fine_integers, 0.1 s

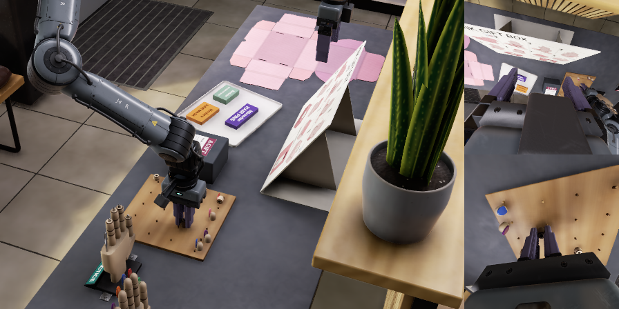R 351 -408 33, 0 0 -100, -100 -1 0, 15. L 575 -54 377, 0 0 -100, 0 -100 0, 94. Base. Camera 821 -1441 1163, -25 73 -63, 94 35 3
35053,-40829,3257,-22315,22074,34,1494,57515,-5402,37653,31415,2,4,9400,0,0,0

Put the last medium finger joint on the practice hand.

35055,-40825,3357,-22303,22082,13,20,57515,-5401,37656,31415,2,4,9400,-3,2,-1
